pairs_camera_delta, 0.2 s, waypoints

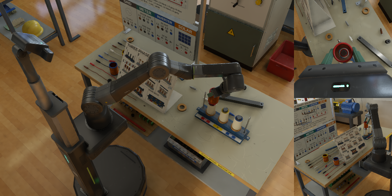R 371 -29 1576, -22 17 96, 87 -40 27, 59. Base. Camera 1437, -5 -63 -77

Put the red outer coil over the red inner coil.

position x=+0 y=+6 z=+10 grip=-13
